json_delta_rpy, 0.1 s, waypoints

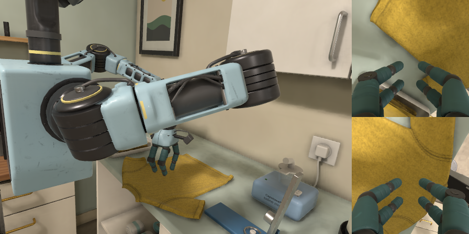R 358 -51 951, 0 -1 -100, -93 -37 1, 27, tips 19 -22 131, 19 22 131, -19 22 131, -19 -21 131. L 471 124 951, -1 0 -100, -78 -63 1, 23, tips 19 20 131, 19 -19 131, -19 -19 131, -19 19 131. Base. Camera -47 -575 1288, 62 74 -25, 78 -63 8

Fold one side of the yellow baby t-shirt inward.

{"right": {"position": {"x": 1.1, "y": 63.8, "z": 0.6}, "rotation": {"roll": 0.7, "pitch": -0.1, "yaw": 5.2}, "thumb": {"thumb_x": 0.0, "thumb_y": -0.5, "thumb_z": 0.1}, "index": {"index_x": 0.0, "index_y": 0.8, "index_z": 0.2}, "middle": {"middle_x": 0.0, "middle_y": 0.8, "middle_z": 0.2}, "ring": {"ring_x": 0.0, "ring_y": -0.8, "ring_z": 0.2}}, "left": {"position": {"x": 45.4, "y": -15.5, "z": -1.1}, "rotation": {"roll": 0.0, "pitch": -0.5, "yaw": 17.8}, "thumb": {"thumb_x": 0.0, "thumb_y": -0.1, "thumb_z": -0.7}, "index": {"index_x": 0.0, "index_y": -1.3, "index_z": 0.3}, "middle": {"middle_x": 0.0, "middle_y": -1.3, "middle_z": 0.3}, "ring": {"ring_x": 0.0, "ring_y": 1.1, "ring_z": 0.3}}, "base": {"forward": -0.1, "left": 0.0, "turn_left": 0.0}}
